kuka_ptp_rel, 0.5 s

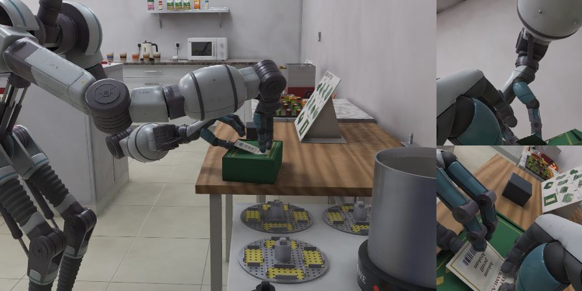R joints 91 13 -48 57 81 -85 -63, 866 14 147, 0 -1 -100, -9 100 -1, 16, tips 21 39 153, 30 76 155, 6 76 154. L joints 41 13 -39 107 -71 -47 83, 779 12 167, 91 2 -41, -41 -13 -90, 23, tips 21 -33 154, 30 -76 155, 6 -76 155. Torso joints 428. Base. Camera 1109 -1326 492, -27 93 -25, 96 28 -1

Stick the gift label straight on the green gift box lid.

R: PTP_REL {A1 -0.02, A2 0.03, A3 0.00, A4 0.12, A5 -0.01, A6 0.00, A7 0.07}
R: GRIP(17.1)
R: SET_index({index_x -0.9, index_y 1.2, index_z 1.0})
L: PTP_REL {A1 -0.63, A2 0.13, A3 -0.05, A4 0.85, A5 -0.13, A6 -0.19, A7 -0.31}
L: GRIP(16.8)
L: SET_thumb({thumb_x 0.0, thumb_y -3.1, thumb_z -0.4})
L: SET_index({index_x -1.0, index_y 0.1, index_z 0.0})
